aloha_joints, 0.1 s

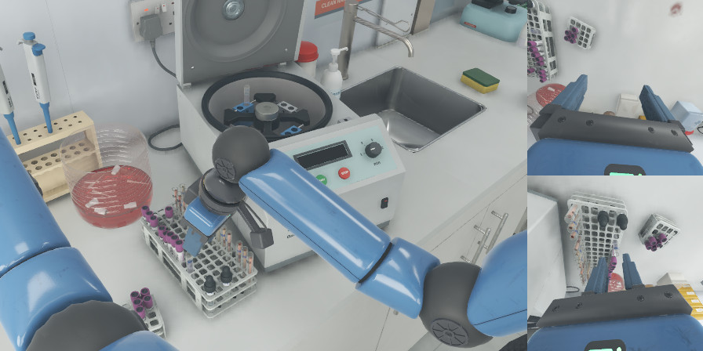R joints -18 24 89 0 -91 0, 619 -41 144, 34 11 -93, -31 95 0, 28. L joints 0 49 66 0 -115 0, 683 216 252, 0 0 -100, 0 100 0, 94. Torso joints 818. Camera 143 256 743, 57 -52 -64, -65 -76 4
[0.000, 0.863, 1.147, 0.000, -2.009, 0.000, 1.00, -0.315, 0.411, 1.554, -0.003, -1.596, 0.001, 0.30, 0.818]

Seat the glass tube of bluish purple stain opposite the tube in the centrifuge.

[0.000, 0.864, 1.145, 0.000, -2.009, 0.000, 1.00, -0.314, 0.414, 1.546, -0.002, -1.591, 0.000, 0.30, 0.818]
